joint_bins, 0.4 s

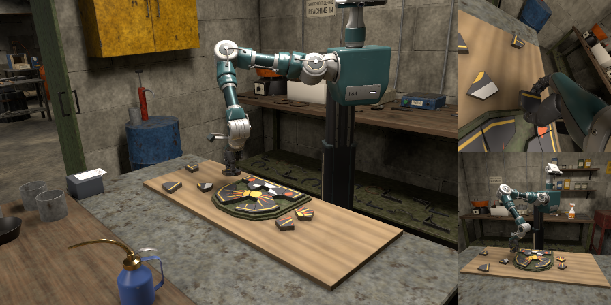R joints 35 107 -83 114 -96 79 2, 125 -510 84, 0 0 -100, -99 -16 0, 46, tips 16 14 125, 24 72 125, 7 78 125, -10 43 56, -22 41 51. Torso joints 775. Base. Camera 1536 -539 636, -95 2 -32, 4 100 -6

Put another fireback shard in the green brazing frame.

126 108 137 137 107 142 135 83 128 128 128 128 128 128 128 128 128 128 128 128 128 128 128 128 128 128 128
